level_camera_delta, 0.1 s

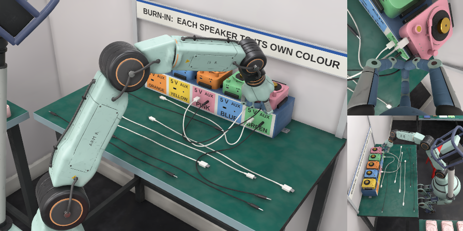R 283 708 1143, 31 87 39, 95 -24 -22, 0, tips 0 -9 133, 5 3 131, -8 5 133. Base. Camera 828, 0 54 84, 100 -1 0

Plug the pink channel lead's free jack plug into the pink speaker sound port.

R505501505500500500499t500512491i487493489m516490486
